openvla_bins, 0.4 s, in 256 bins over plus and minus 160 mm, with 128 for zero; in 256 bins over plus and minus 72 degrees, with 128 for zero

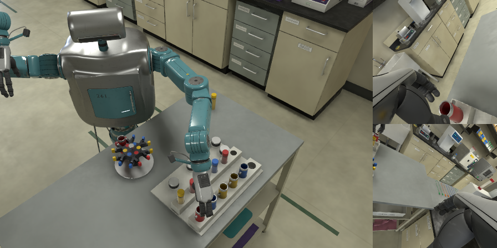R -633 -148 1134, -1 71 70, 11 70 -71, 96, tips 15 -12 123, 21 106 124, 4 106 125. L 48 268 1012, -1 71 70, -28 -67 68, 39, tips 15 -20 124, 21 -74 125, 4 -74 125. Base. Camera 1016, 1 -71 -70

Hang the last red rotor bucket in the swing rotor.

128 128 128 128 128 128 255 128 128 128 128 128 128 128 128 128 126 136 137 128 128 128 95 128 126 128 128 130 128 128 130 128 128 128 128
